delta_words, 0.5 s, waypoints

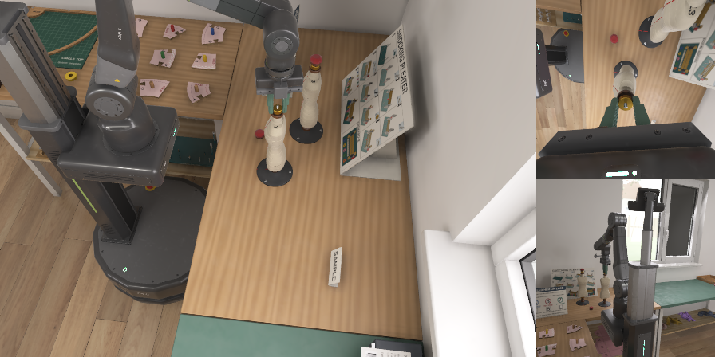R 34 798 732, 0 100 0, 99 0 10, 25. Base. Camera 1096, 1 84 54, 100 -1 0

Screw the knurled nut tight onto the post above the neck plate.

R down 1 cw 66 close 10 B500500500
